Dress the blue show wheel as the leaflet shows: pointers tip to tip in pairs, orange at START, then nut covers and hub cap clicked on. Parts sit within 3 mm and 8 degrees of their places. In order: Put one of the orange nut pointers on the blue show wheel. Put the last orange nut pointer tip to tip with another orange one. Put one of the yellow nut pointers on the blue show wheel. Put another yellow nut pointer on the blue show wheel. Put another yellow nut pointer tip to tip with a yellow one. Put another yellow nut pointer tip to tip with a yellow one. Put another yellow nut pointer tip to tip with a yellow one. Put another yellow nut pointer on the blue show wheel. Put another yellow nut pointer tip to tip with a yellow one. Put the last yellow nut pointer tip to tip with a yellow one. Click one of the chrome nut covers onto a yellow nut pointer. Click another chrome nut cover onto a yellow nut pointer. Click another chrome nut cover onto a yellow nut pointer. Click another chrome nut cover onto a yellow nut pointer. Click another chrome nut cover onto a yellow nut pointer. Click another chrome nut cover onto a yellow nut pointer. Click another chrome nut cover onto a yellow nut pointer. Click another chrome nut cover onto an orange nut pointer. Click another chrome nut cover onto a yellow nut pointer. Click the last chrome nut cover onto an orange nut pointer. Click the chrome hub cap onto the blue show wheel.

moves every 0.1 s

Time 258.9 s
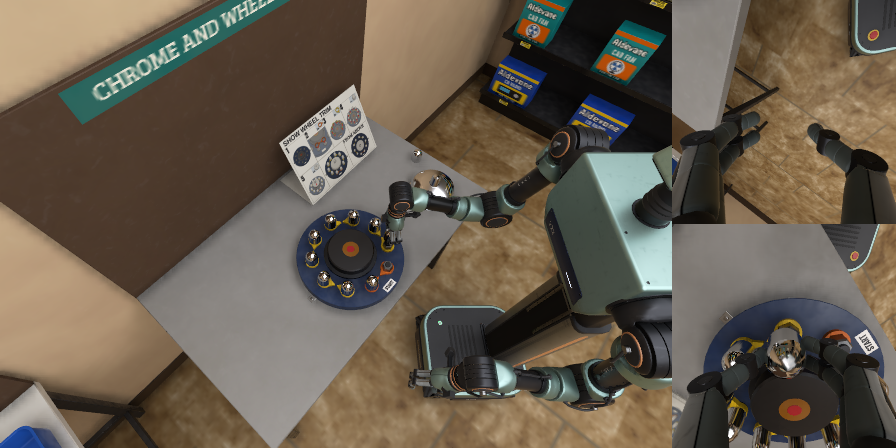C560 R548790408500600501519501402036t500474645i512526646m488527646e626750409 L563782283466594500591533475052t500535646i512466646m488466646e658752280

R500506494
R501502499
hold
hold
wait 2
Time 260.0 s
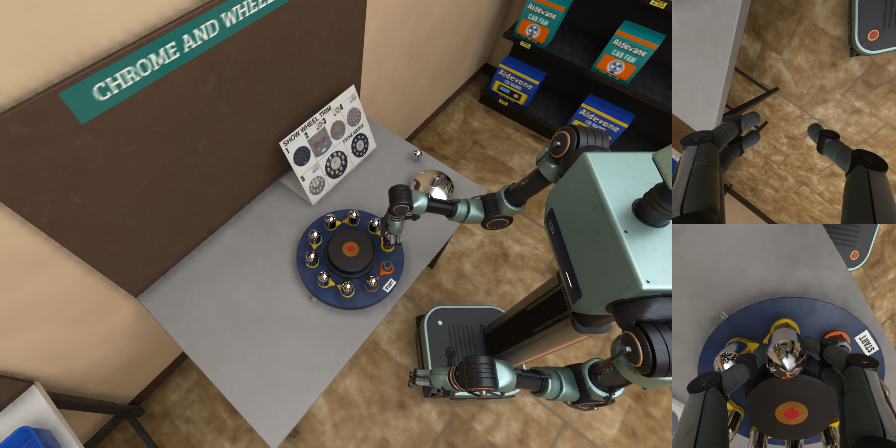C560 R548792407500600500519500402036t500474645i512526646m488527646e626750407 L563782283466594500591533475052t500535646i512466646m488466646e658752280

hold
R501506500
R501514501
R501516501
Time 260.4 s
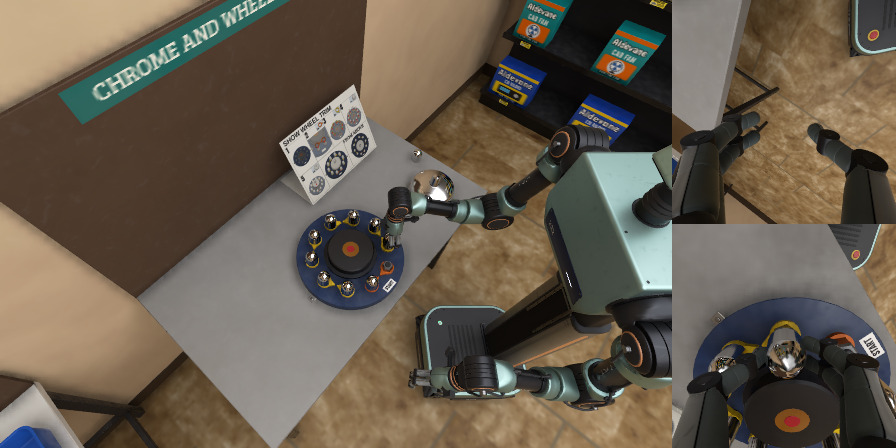C560 R548796407500600500519500402036t500474645i512526646m488527646e627750407 L563782283466594500591533475052t500535646i512466646m488466646e658752280

R501514500
R501513500
R501514500
R501514500
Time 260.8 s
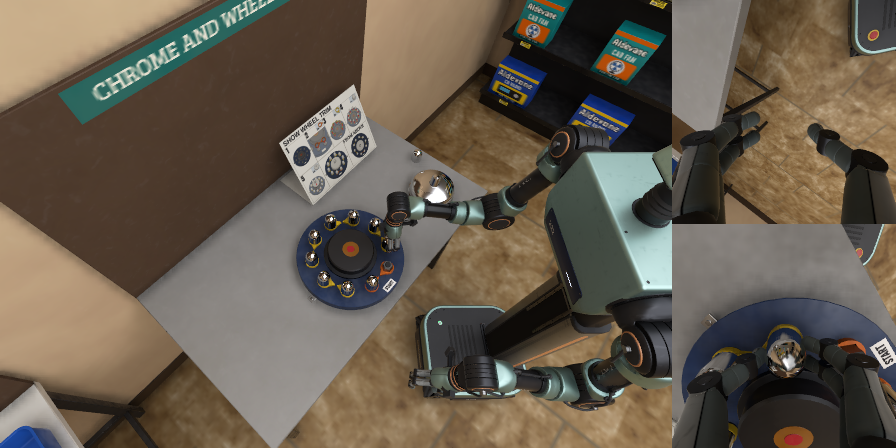C560 R548802407500600500519500402036t500474645i512526646m488527646e628750407 L563782283466594500591533475052t500535646i512466646m488466646e658752280

R501512500
R502511501
hold
R501503501
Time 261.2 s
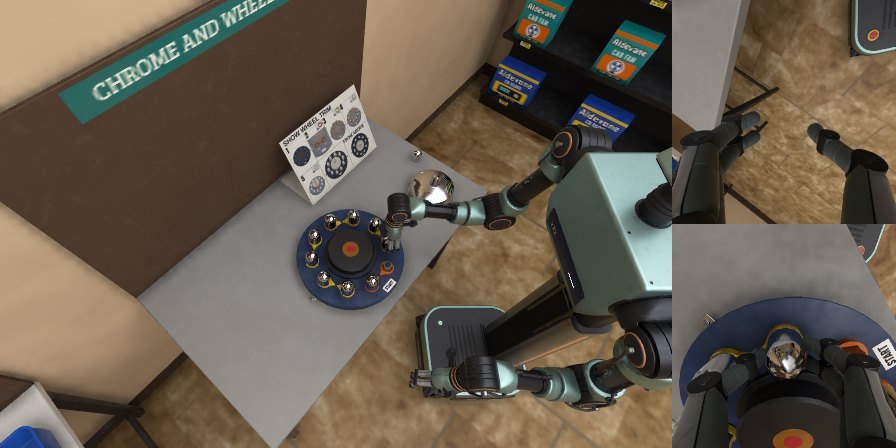C560 R548803407499600500519501402036t500474645i512526646m488526646e628750407 L563782283465594500591534475052t500535646i512466646m488466646e658752280

R501495501t500524491m500481495
R501495501
hold
hold
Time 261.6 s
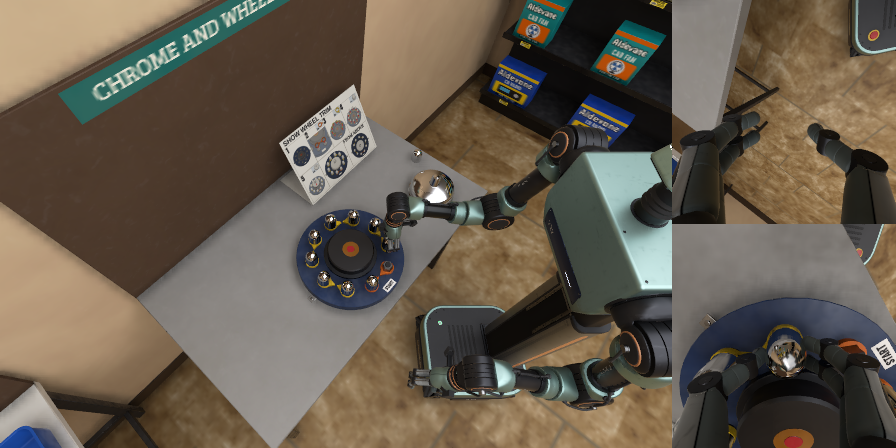C560 R548802407500600500519500402036t500474645i512527646m488527646e628751407 L562782283466594500591533475052t500535646i512466646m488466646e658752280

hold
Rt500517494i500485496m500485496
Rt500506499i500495499m500495499
R501495500t500499500i500501500m500501500
Rt500498500i500502500m500502500
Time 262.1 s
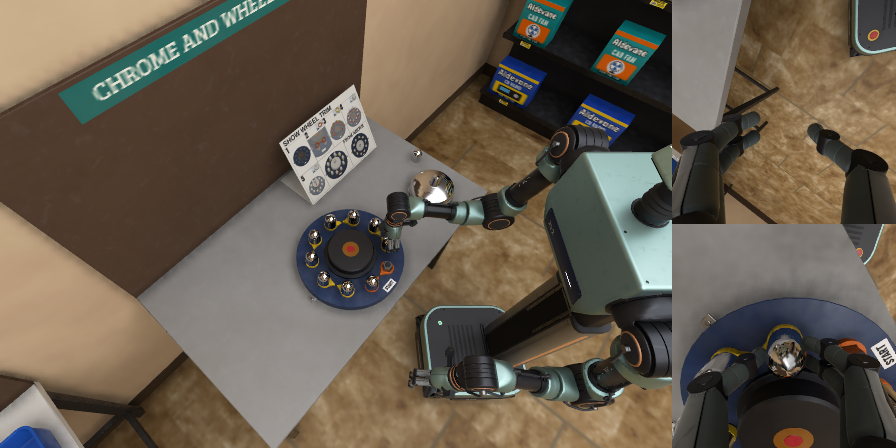C560 R548802407500600500519500402039t500473645i512528647m488528647e628750407 L563782283466594500591533475052t500535646i512466646m488466646e658752280

Rt500497500i500503500m500503500
Rt500496500i500503500m500503500
Rt500494500i500505500m500505500
Rt500495500i500504500m500504500
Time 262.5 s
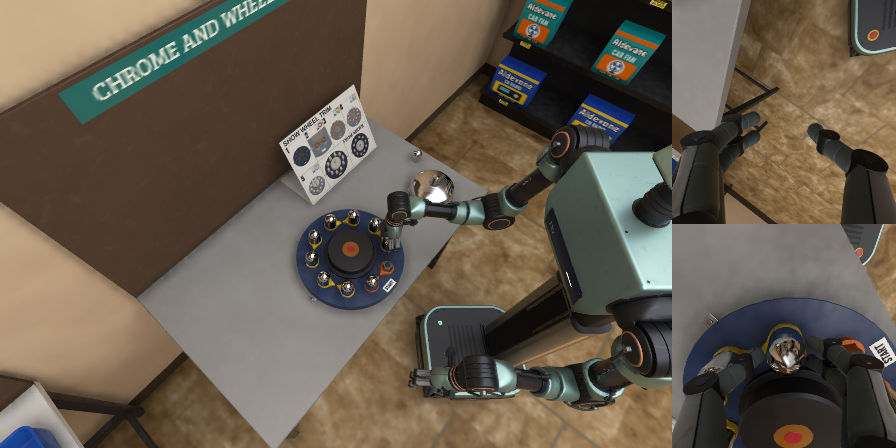C560 R548801407500600500519500402047t500468645i512532647m488532647e628750407 L563782283466594500591533475052t500535646i512466646m488466646e658752280

R501500500
Rt500498500m500501500
hold
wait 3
R501496500
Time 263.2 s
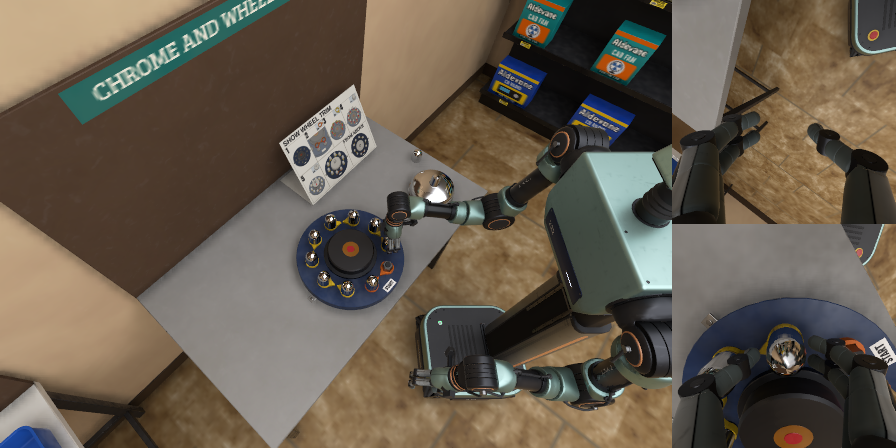C560 R548801407500600500519500402052t500465645i512534647m488534647e628750407 L563782283466594500591533475052t500535646i512466646m488466646e658752280

R501486500
R500474502
R498461510500503500500
R495455521500507500500
